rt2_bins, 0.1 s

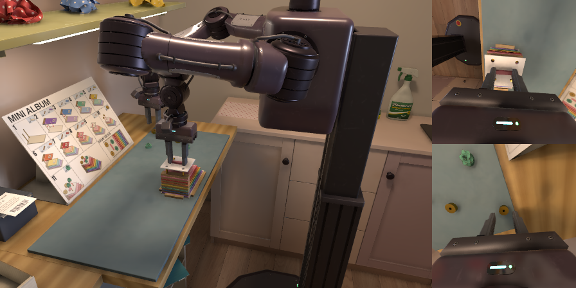R 605 -315 61, 0 0 -100, 96 -27 0, 38. L 369 55 119, 0 0 -100, 100 -2 0, 35. Base. Camera 68 868 615, 20 -87 -46, -97 -23 2

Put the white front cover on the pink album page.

0 128 128 128 128 128 128 168 128 128 125 128 128 128 200 128 128 128
